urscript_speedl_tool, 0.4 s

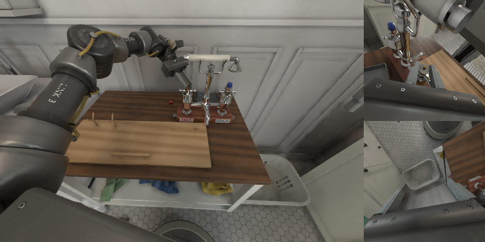R 462 185 226, 0 100 0, -96 0 28, 110. L 24 270 509, 57 53 -63, -74 -1 -67, 26. Base. Head 16 44. Camera 457, 0 70 72, 100 0 0

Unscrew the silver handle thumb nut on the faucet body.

speedl(in_tool([0.000, 0.000, 0.000, 0.00, 0.00, 0.00]), a=5) # right
rq_move(0) # right
speedl(in_tool([0.000, 0.002, 0.004, 1.27, 0.01, -0.81]), a=5) # left
rq_move(232) # left
set_base([0.000, 0.000, 0.000])
set_head([0.00, 0.00])
